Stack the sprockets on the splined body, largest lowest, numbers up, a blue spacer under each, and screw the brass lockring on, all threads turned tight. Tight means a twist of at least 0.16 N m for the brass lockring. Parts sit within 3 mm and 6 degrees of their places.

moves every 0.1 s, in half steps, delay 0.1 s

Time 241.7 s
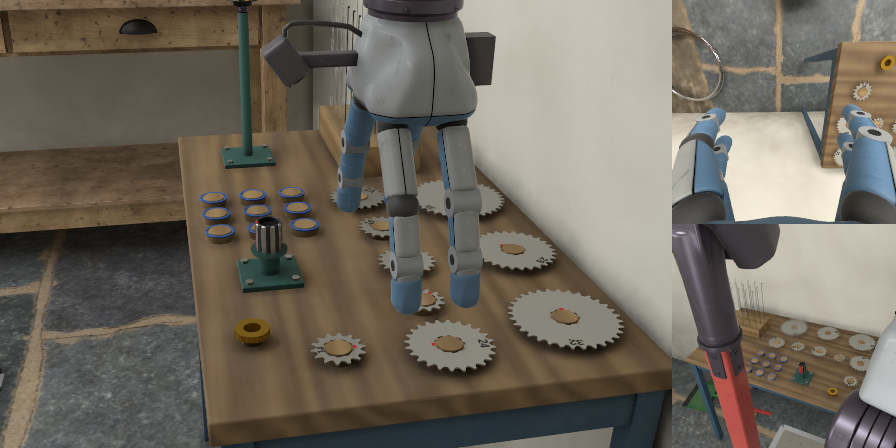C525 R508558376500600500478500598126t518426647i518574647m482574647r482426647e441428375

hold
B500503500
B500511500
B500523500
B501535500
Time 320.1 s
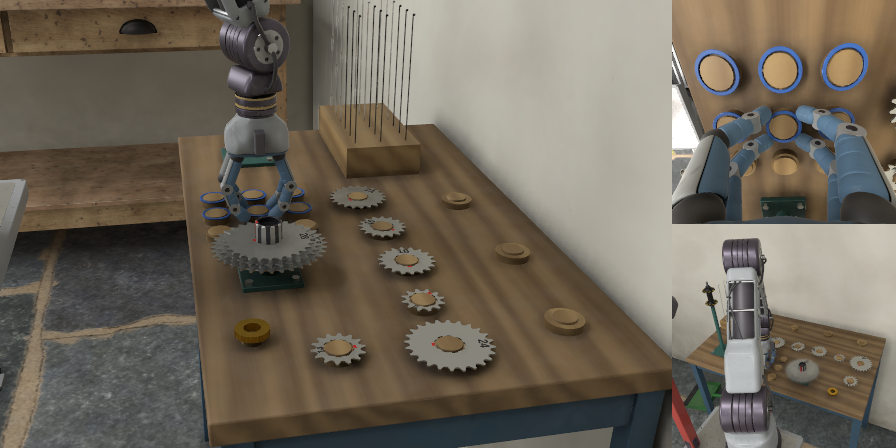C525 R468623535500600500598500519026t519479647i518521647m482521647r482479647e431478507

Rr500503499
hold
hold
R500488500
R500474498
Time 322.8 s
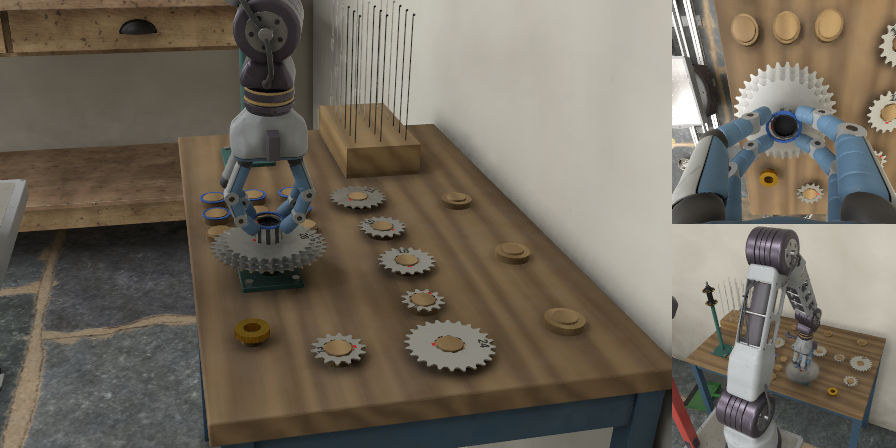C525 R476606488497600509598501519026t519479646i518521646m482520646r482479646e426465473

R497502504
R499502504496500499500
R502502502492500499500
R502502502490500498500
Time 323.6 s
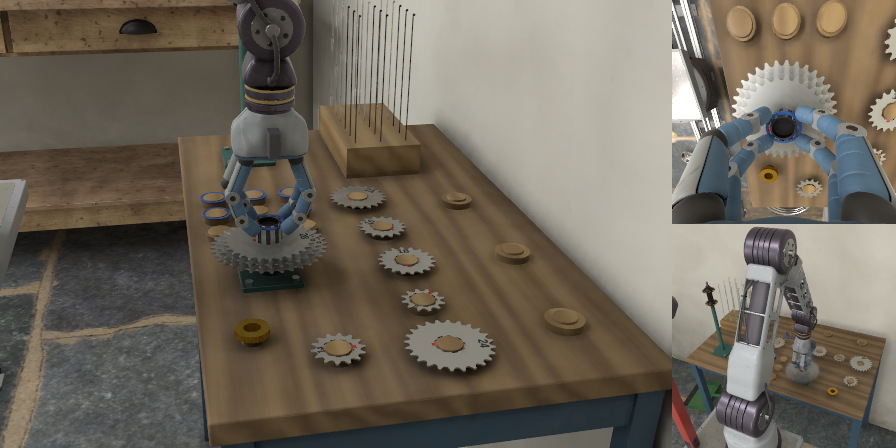C525 R476606489498600503598502519025t519479646i518521646m482520646r482479646e426466475

hold
hold
R500508500498500498500
R498514500496500497500
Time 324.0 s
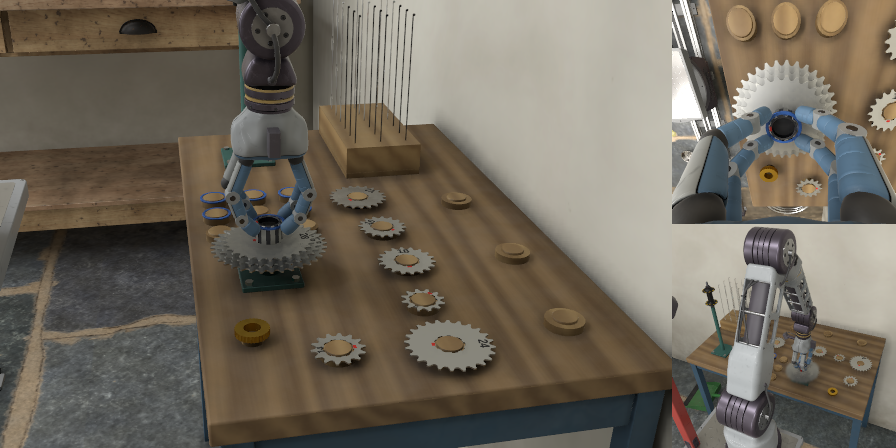C525 R476607488498600502598501519025t519479646i518521646m482520646r482479646e426466476

R498518502
R500516500
hold
hold
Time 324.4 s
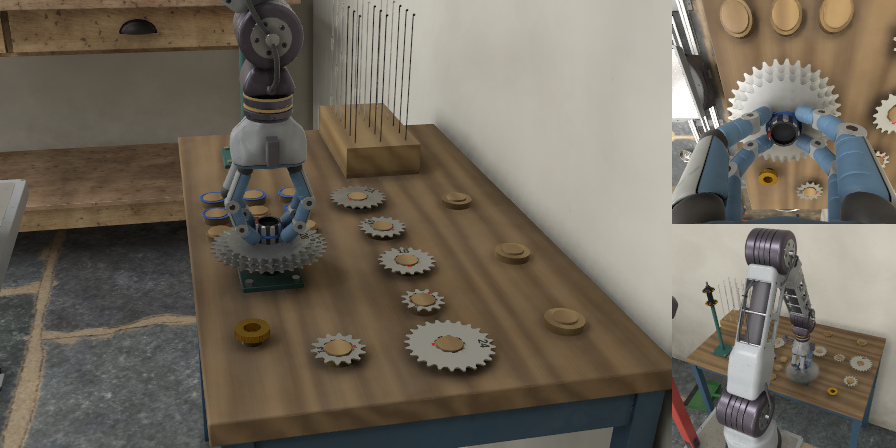C525 R476610488499600501598501519025t519479646i518521646m482520646r482479646e428467477

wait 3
Rt500501500i500498500m500499500r500502500
Rt500501500i500499500m500499500r500501500
Rt500499500i500501500m500501500r500499500
hold
Rt500499500i500501500m500501500r500499500
Rt500499500i500501500m500502500r500498500
Rt500495500i500506500m500506500r500495500
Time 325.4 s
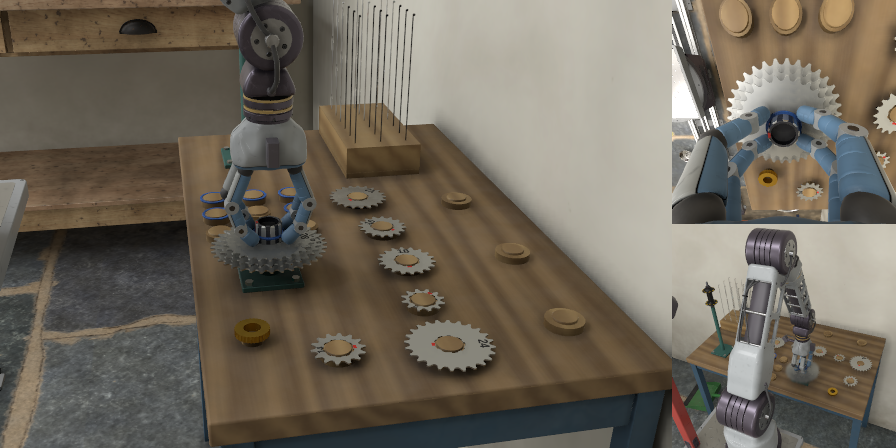C525 R476610488499600501598501519029t519477646i518523647m482522646r482477646e428467477

Rt500493500i500507500m500507500r500494500
Rt500495500r500495500
hold
hold
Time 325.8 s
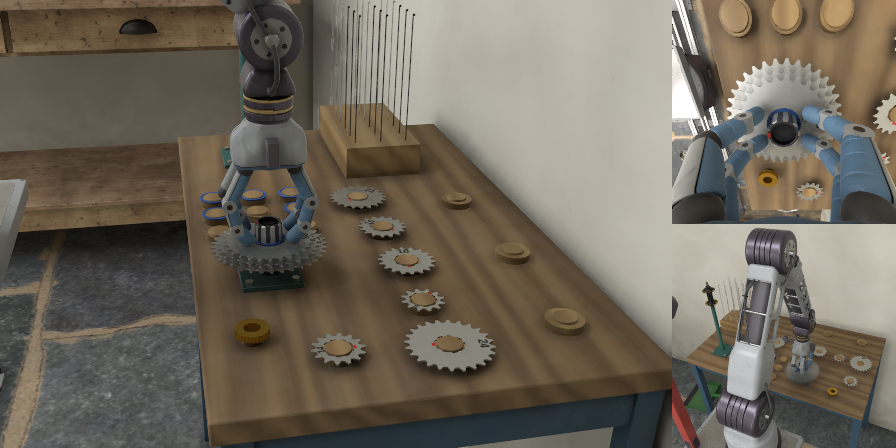C525 R476610488499600501598501519042t519471646i518529647m482529646r482471647e428467477

Rr500499500
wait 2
R500482500500502500500t500496500i500503500m500504500r500496500
R505462497500504500500t500493500i500507500m500507500r500493500
R526456480500504500500t500490500i500510500m500510500r500490500
R551468460500506500500t500489500i500511500m500511500r500489500
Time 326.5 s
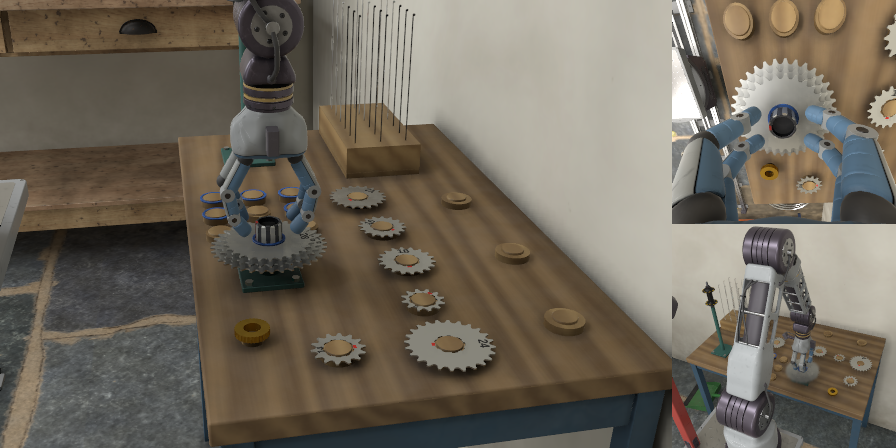C525 R478604487499600501598501517055t519464647i518535647m482535646r482465647e425465475

R575492440500506500500t500489500i500512500m500512500r500488500
R589512428498506500500t500489500i500512500m500512500r500488500
R596528423498506500500t500489500i500512500m500512500r500488500
R594528423498506498500t500489500i500511500m500512500r500489500
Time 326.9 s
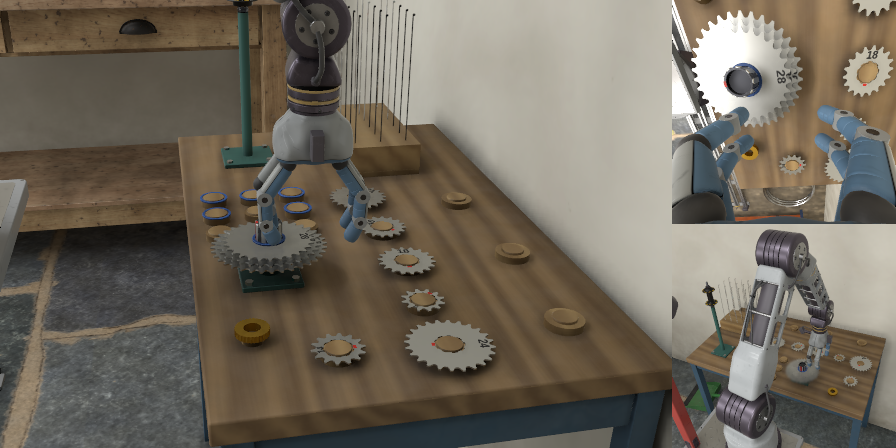C525 R495605473499600501599501513083t519450647i518550647m482549647r482450647e435470469

R596528423498506498500t500491500i500510500m500510500r500490500
R596528423498506498500
R596530423500506500500
R590528424500506500500
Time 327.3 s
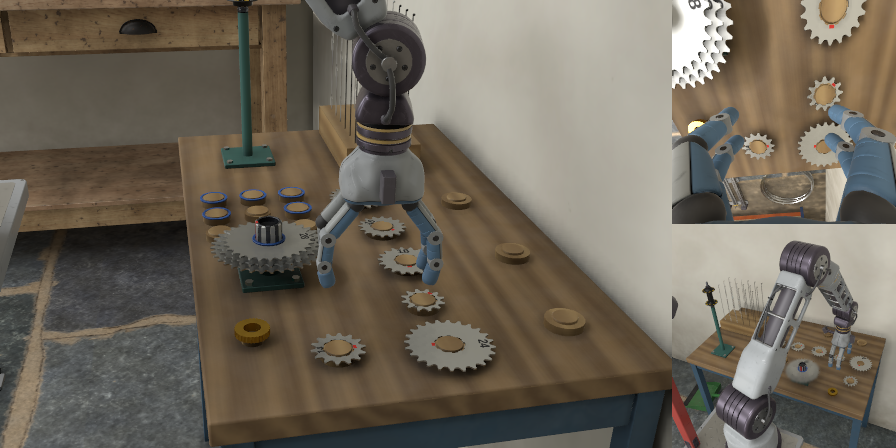C525 R515611458499600501600501509101t519441647i518559647m482559647r482441647e448481460

R580524435498506498500
R566522446498506498500
R547520463498506498500
R528518476
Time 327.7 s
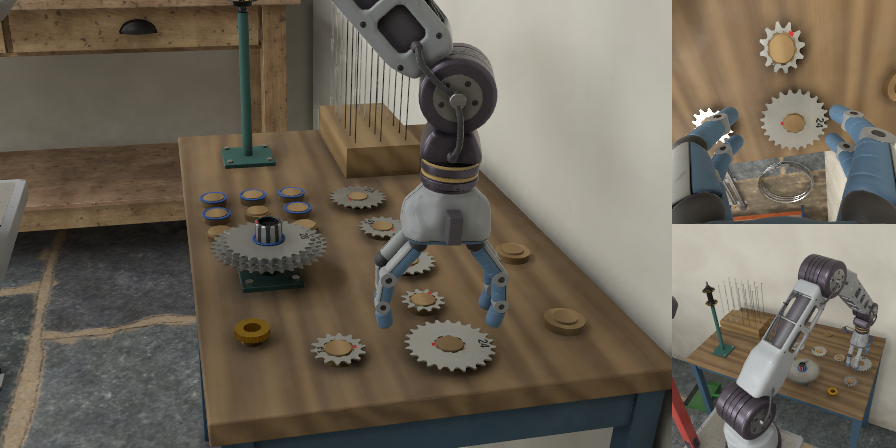C525 R528615446499600500600501504102t519441647i518559647m482559647r482441647e457492454

R512510492
R505504497
hold
hold
R500500502
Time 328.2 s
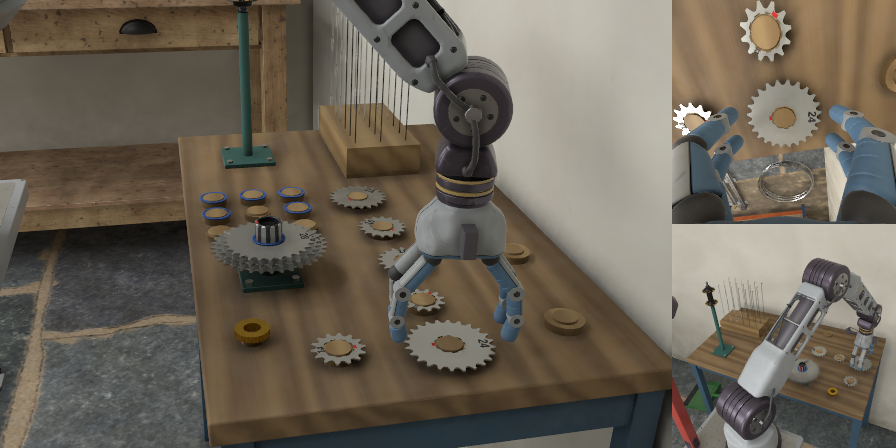C525 R530617445500600500600500504102t519441647i518559647m482559647r482441647e458493454

hold
hold
hold
R500510500
R500522500
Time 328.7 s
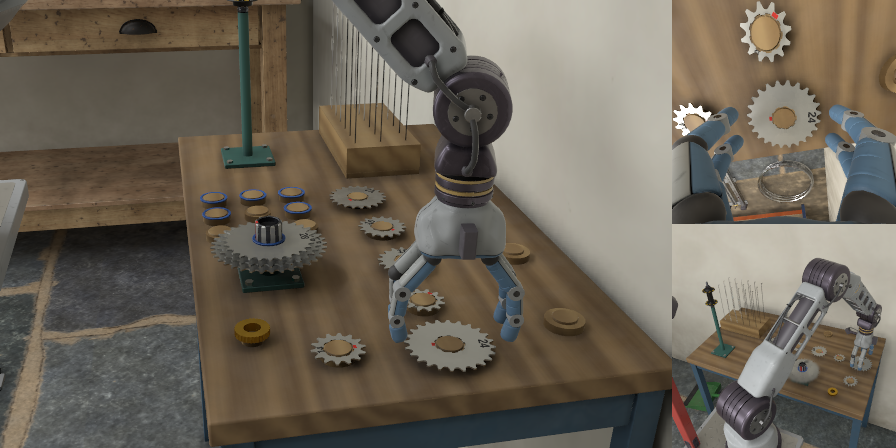C525 R530617445500600500600500504102t519441647i518559647m482559647r482441647e458494454

R500526500
R500522500
R500512500
hold
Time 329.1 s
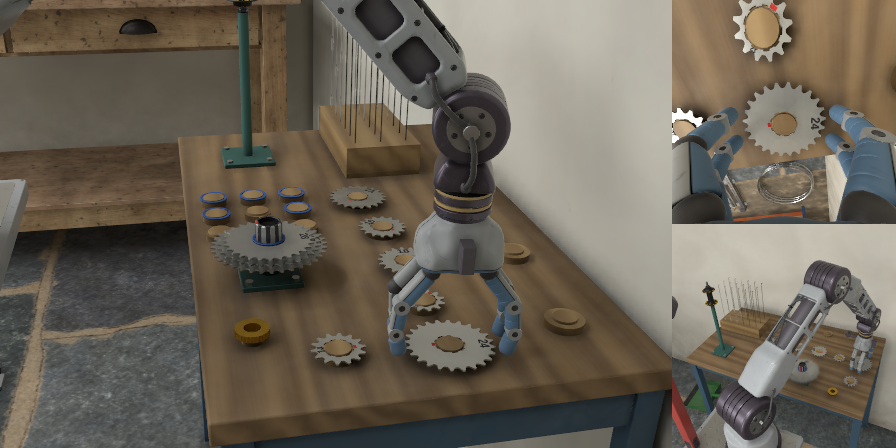C525 R530622445500600500600500504102t519441647i518559647m482559647r482441647e460496453

R500500500
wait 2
Rt500506500i500498500m500497500r500503500
Rt500507500i500496500m500495500r500504500
Rr500504500
Rt500501500i500496500m500495500r500504500
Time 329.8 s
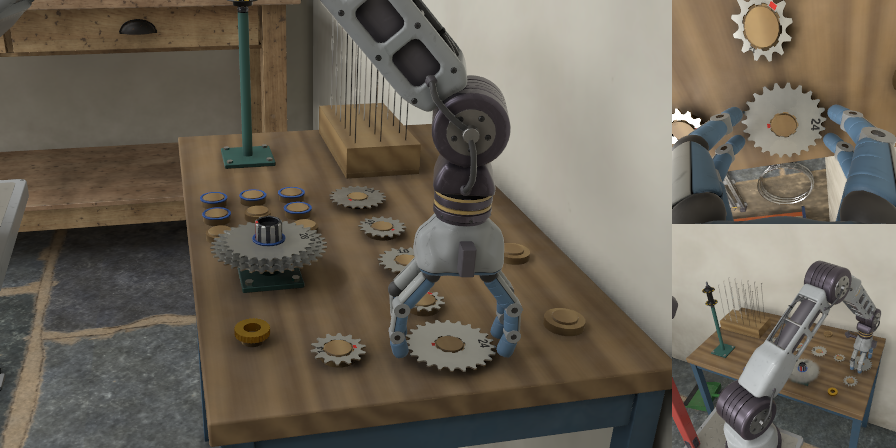C525 R530622445500600500600500504094t519447647i518557647m482556647r482444647e460496453

Ri500496500m500495500r500504500
Rt500501500i500496500m500495500r500504500
Ri500496500m500495500r500504500
Rt500503500i500496500m500495500r500505500
Rt500503500i500496500m500501500
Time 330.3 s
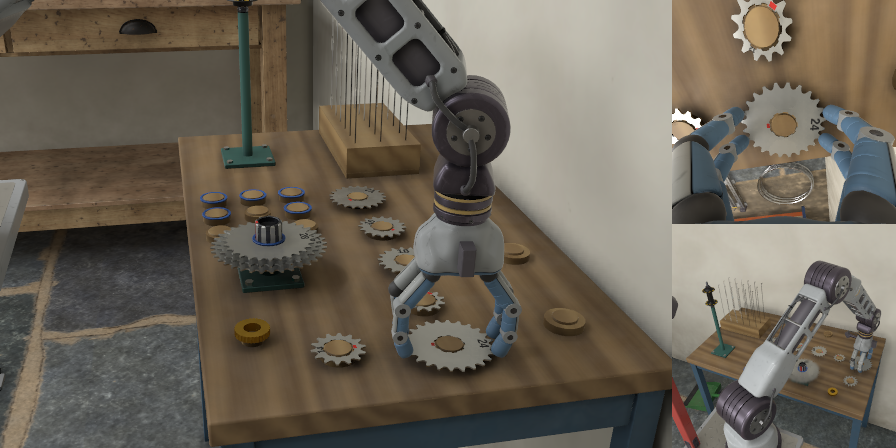C525 R530622445500600500600500504085t519449647i518550647m482549647r482450647e460496453

Rt500499500i500495500r500499500
Rt500502500m500495500r500504500
Rt500506500i500490500m500487500r500510500
Rt500507500i500490500m500487500r500512500
Rt500508500i500490500m500488500r500512500
Ri500491500
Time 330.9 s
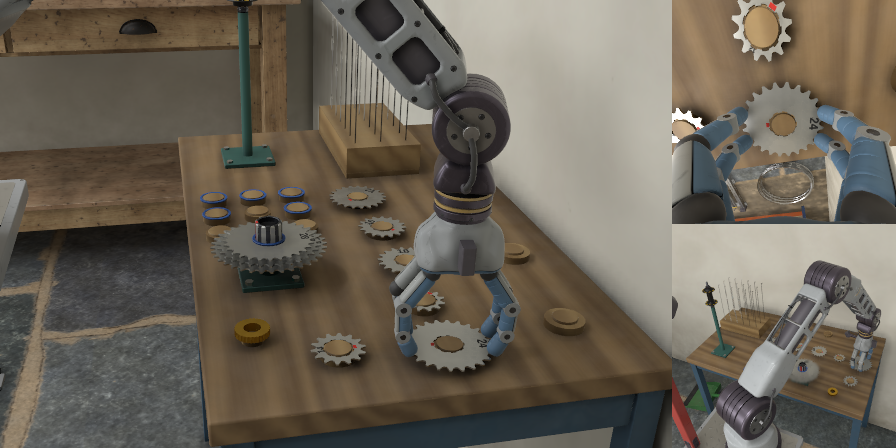C525 R530621445500600500600500504075t519454647i518545647m482545647r482452647e460496453

hold
hold
R500492500
R498478502
R484464513m500489499
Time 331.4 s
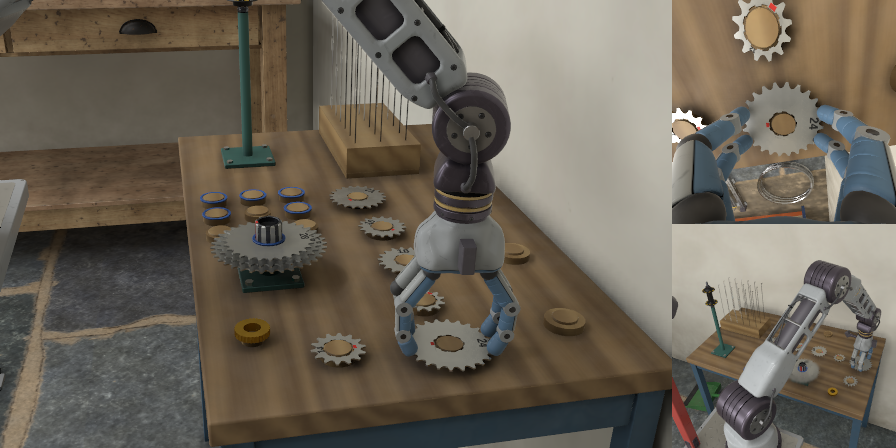C525 R530620445500600500600500504074t519454647i518545647m482544647r482452647e459495454

R465462528502498500500
R439462550504494501500
R418466565504492501500
R404466577504492501500
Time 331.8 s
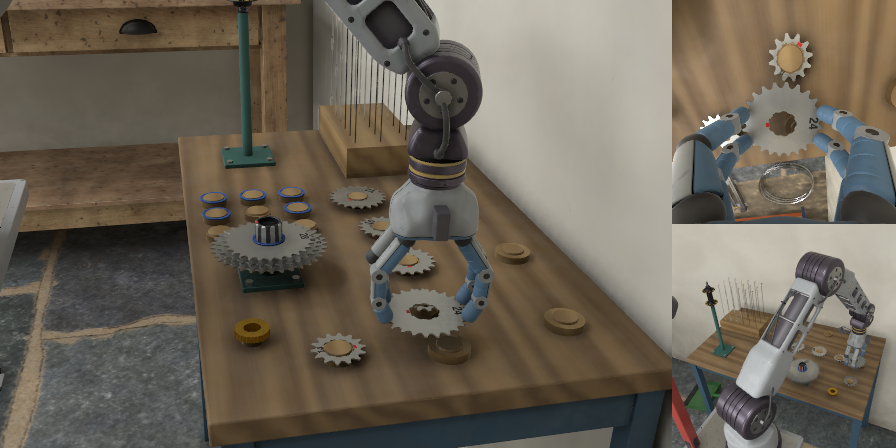C525 R521613452500600502600500506074t519454647i518545647m482544647r482452647e454488456

R399468580504494503500
R399466582504494503500
R399468580506492503500
R399468580506492501500
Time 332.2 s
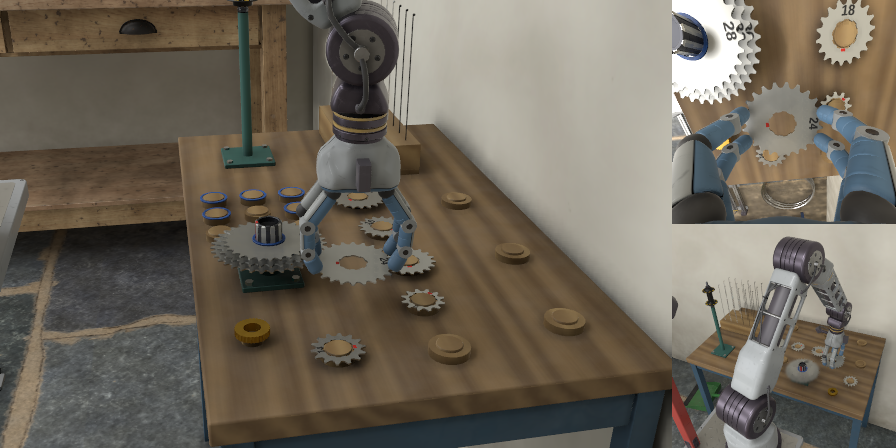C525 R498606471499600504599500512074t519454647i518545647m482544647r482452647e437472466

R401470579506492501500
R411474572504494503500
R427484559504494503500
R453502539504494503500
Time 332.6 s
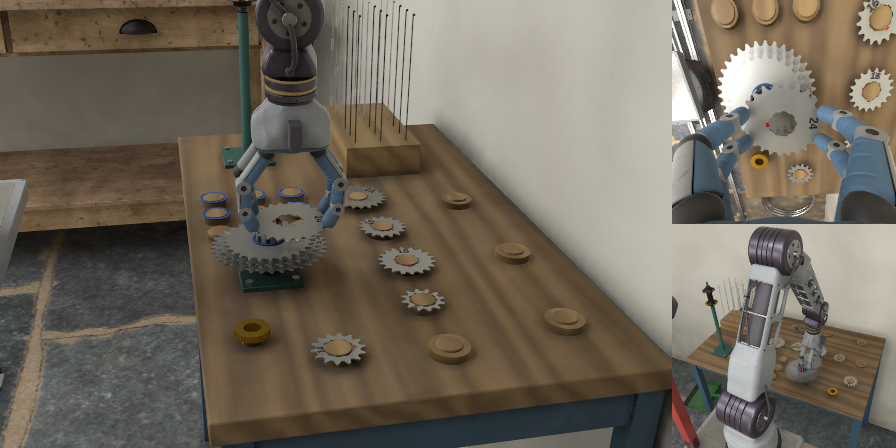C525 R482601484499600506599500516074t519454647i518545647m482544647r482452647e426465471

R474514520504494503500
R491516507
hold
R500502500502500500500
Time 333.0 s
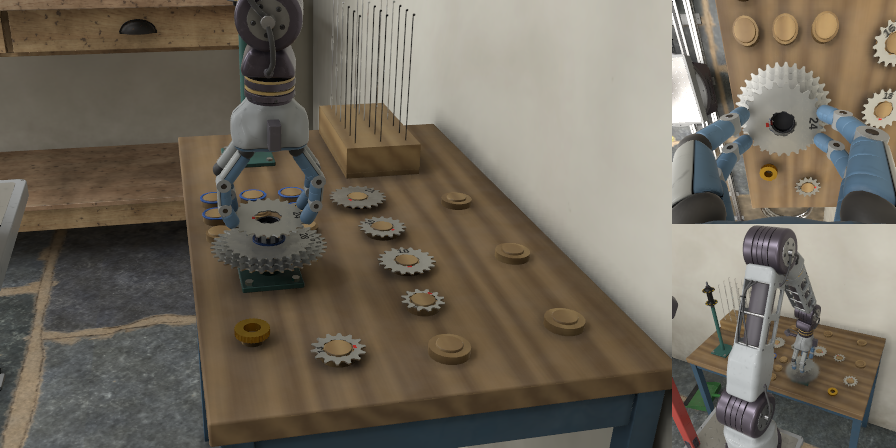C525 R477603488497600508598501520074t519454647i518545647m482544647r482452647e424464473

hold
hold
hold
R500502498
R500504498
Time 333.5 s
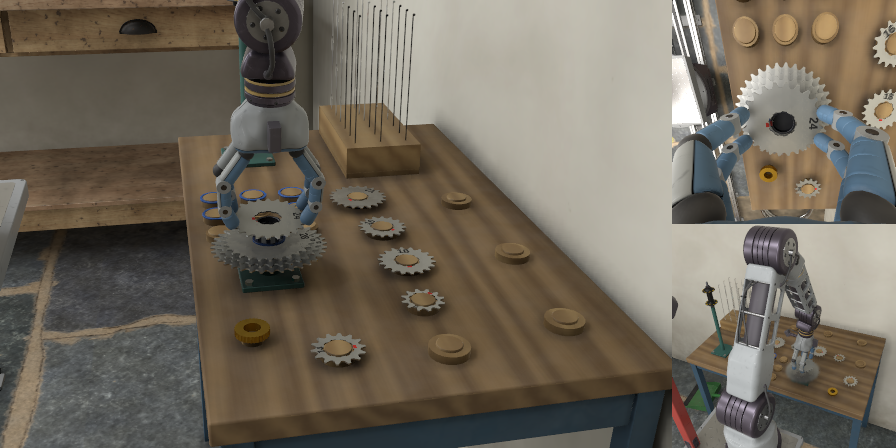C525 R477603488497600509598501520074t519454647i518545647m482544647r482452647e424464473

R502504498
R502502500
R500500502
R497500504
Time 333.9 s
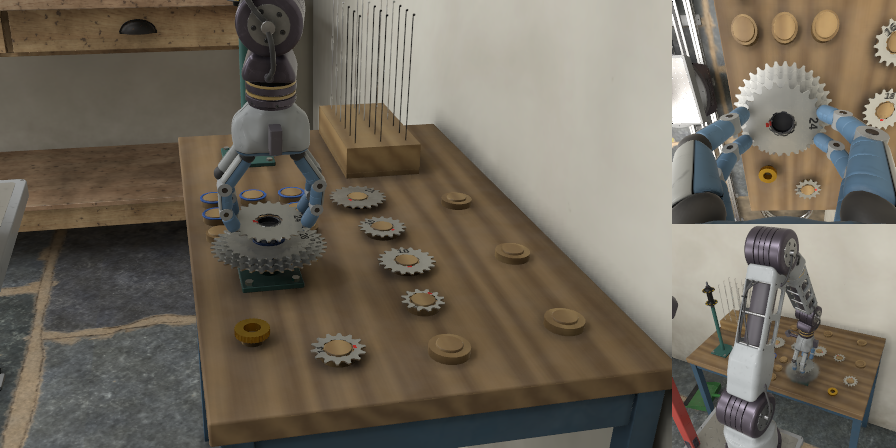C525 R477604488497600509598501520074t519454647i518545647m482544647r482452647e425464473

R499500504496500497500
R501500504492500497500
R501500504490500498500
R500502502492500499500
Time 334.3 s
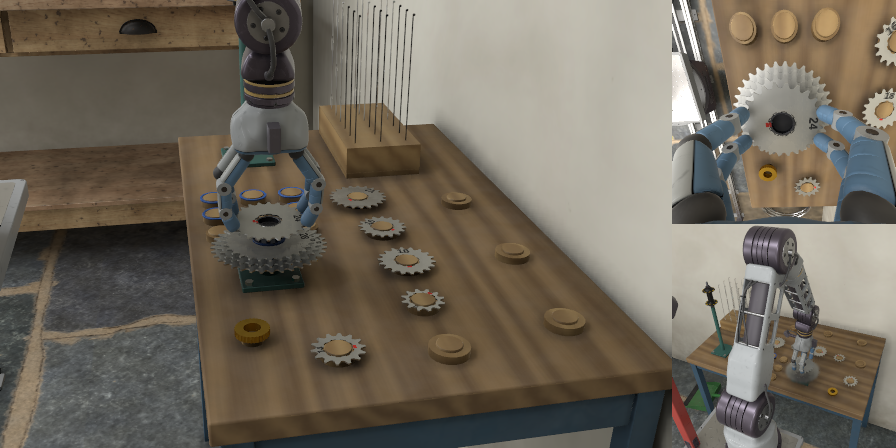C525 R477604488499600505598500519074t519454647i518545647m482544647r482452647e424464474

R500502502494500499500
hold
hold
hold
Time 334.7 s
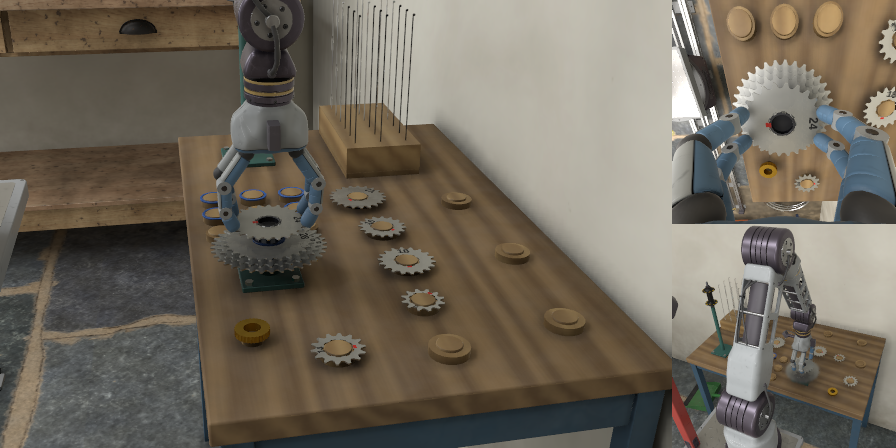C525 R477604488499600502598501519074t519454647i518545647m482544647r482452647e424464475

hold
R500510500
R500520500498500500500
R500526500
R500522500498500500500
R500514500
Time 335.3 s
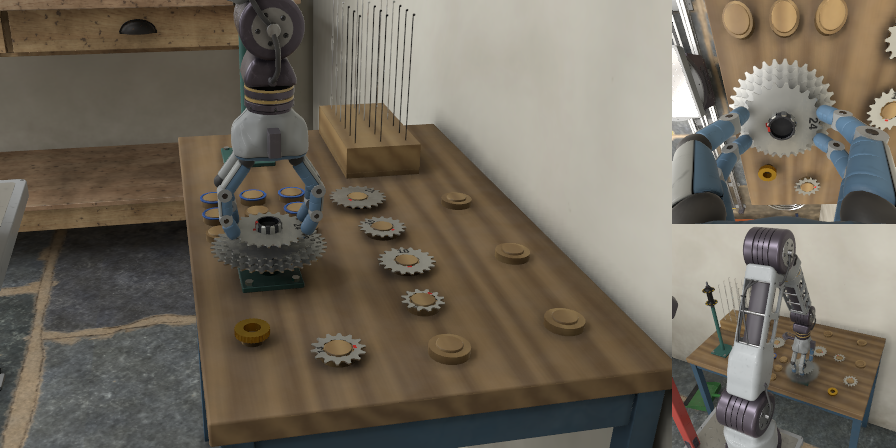C525 R477608488499600501598501520074t519454647i518545647m482544647r482452647e428467476

hold
hold
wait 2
R500500500t499503500i500494500m500492500r500510500
Rt499496501i500503501m500502501r500501501
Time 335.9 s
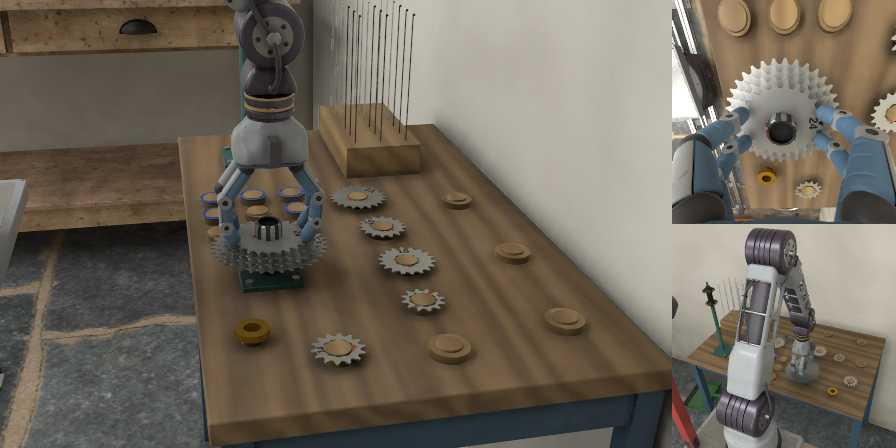C525 R477609488499600501598501520074t519454647i518545647m482544647r482452647e428467477

Rt500487500i500513500m500513500r500490500
Rt500485500i500516500m500517500r500487500
Ri500513499m500516499r500487499
Rm500507499r500494499
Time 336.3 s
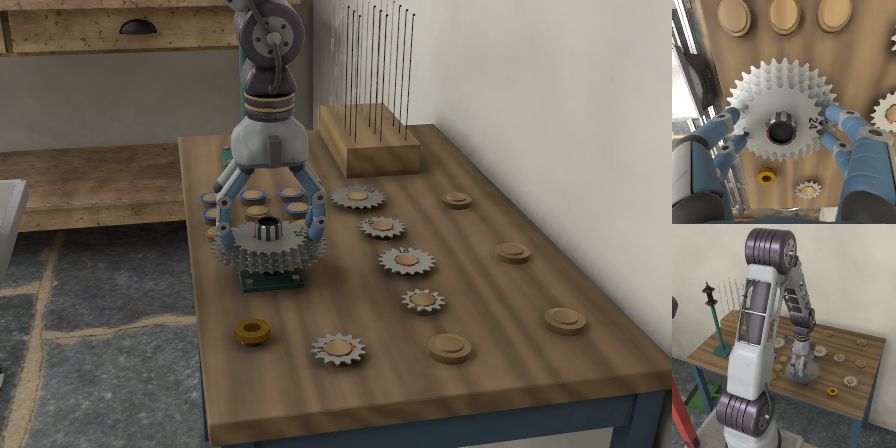C525 R477609488499600501598501520102t518440647i518559647m482559647r482441647e428467477

hold
hold
hold
hold
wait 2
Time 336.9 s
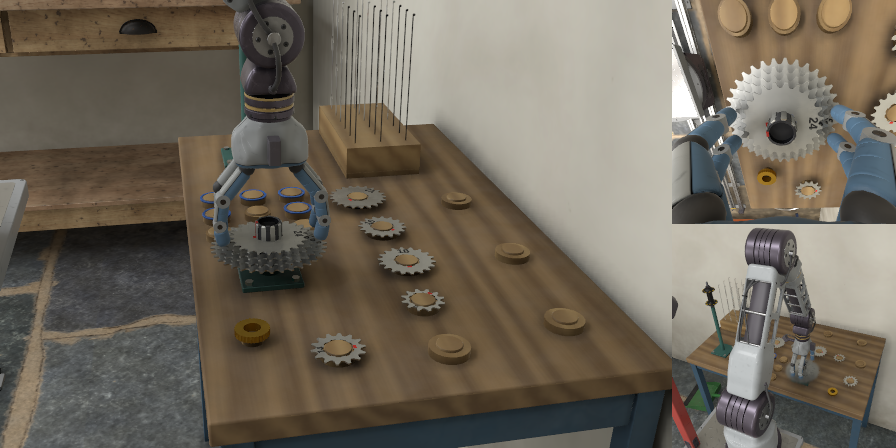C525 R477609488499600501598501520106t518439647i518561647m482561647r482439647e428467477

R497484506t500505500i500497500m500497500r500504500
R491472517t500508500i500494500m500493500r500507500
R476480545t500510500i500491500m500490500r500510500
R461502573t500508500i500489500m500489500r500511500
R447520595t500506500i500488500m500489500r500511500
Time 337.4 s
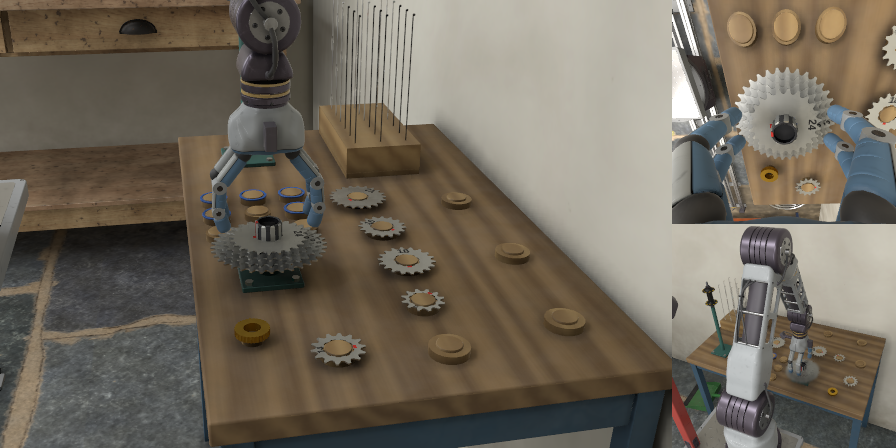C525 R475606492499600501598500519092t518447647i518555647m482555647r482445646e424465478

R442528604t500504500i500488500m500489500r500511500
R439534607500500500500t500505499i500489500m500488500r500512500
R441534606t500506499i500489500m500488500r500512500
R447530596t500507500i500489500m500488500r500512500
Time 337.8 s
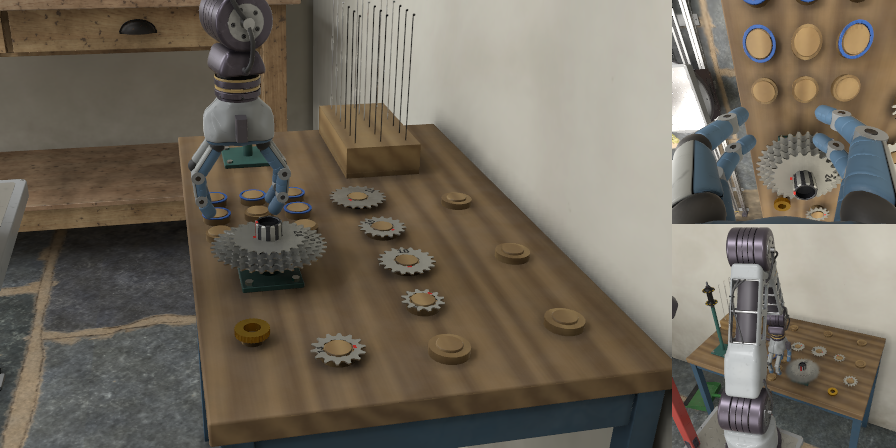C525 R463611513500600500598500520071t518454647i518541647m482541647r482459646e422466490

R456526580500502500500t500508500i500495500m500495500r500505500
R470522556t500509500i500495500m500495500r500504500
R482520535t500510500
R491512515t500507499i500487497m500487497r500513497
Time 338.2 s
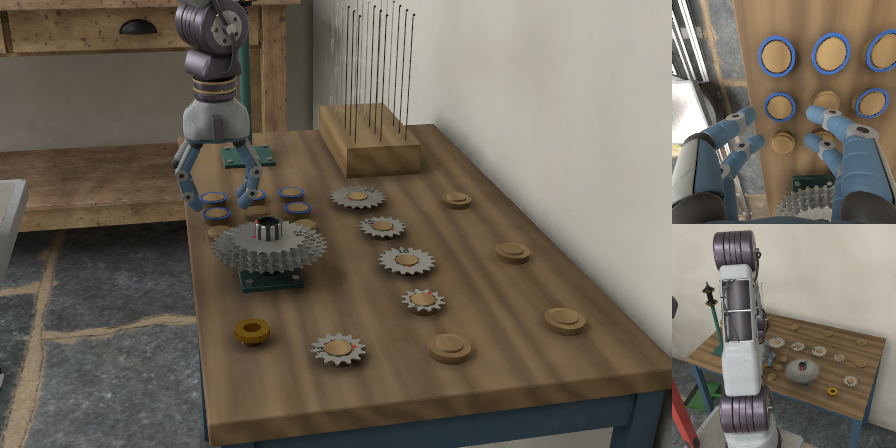C525 R454617530500600499598500519051t518465646i518532647m482531647r482469647e421471504

Rt500500501i500499500m500499500r500501500
R500500500t500501500i500501500
R500500500
Rt500502500
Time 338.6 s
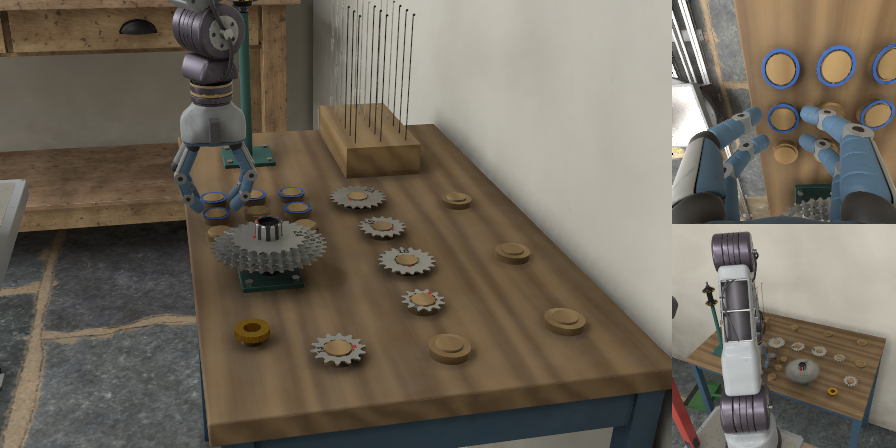C525 R453618532500600500598500519043t518468647i518528646m482527646r482473646e421471504

hold
hold
R500510500
R500522500
R500526500
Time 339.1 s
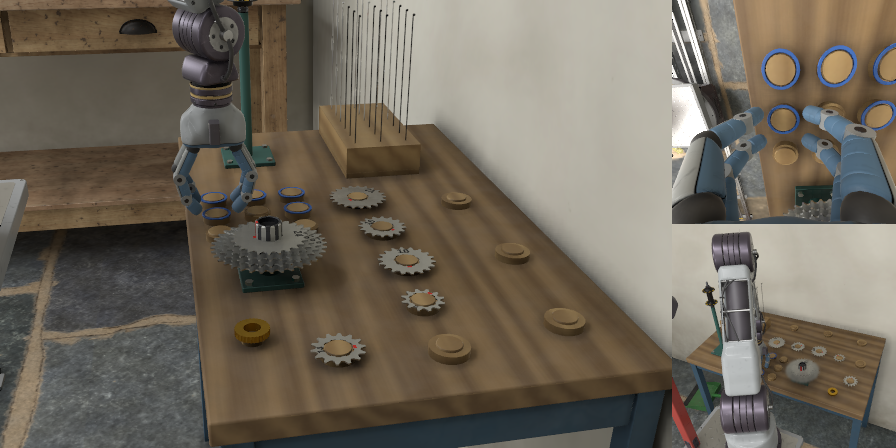C525 R453620532500600500598500519043t518470647i518529646m482529647r482471646e423472505

R500522500
hold
R500504500
hold
